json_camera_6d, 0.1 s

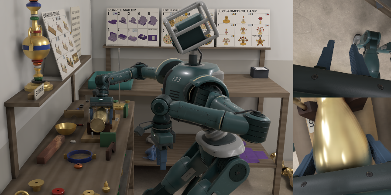R -226 119 1939, -2 98 -18, -100 -1 3, 85. L 50 226 1336, 0 97 25, -24 -24 94, 30. Base. Camera 1420, 1 -97 -25
{"right": {"position": [-0.226, 0.119, 1.939], "rotation": [-0.022, -0.176, -0.984, -1.000, -0.014, 0.025], "gripper": 0.085}, "left": {"position": [0.050, 0.226, 1.336], "rotation": [-0.970, 0.062, -0.234, -0.242, -0.244, 0.939], "gripper": 0.030}, "base": [0.000, 0.000, 0.000]}

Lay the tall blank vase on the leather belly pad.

{"right": {"position": [-0.225, 0.119, 1.938], "rotation": [-0.023, -0.176, -0.984, -1.000, -0.013, 0.026], "gripper": 0.106}, "left": {"position": [0.050, 0.227, 1.336], "rotation": [-0.970, 0.062, -0.234, -0.242, -0.244, 0.939], "gripper": 0.030}, "base": [0.000, 0.000, 0.000]}
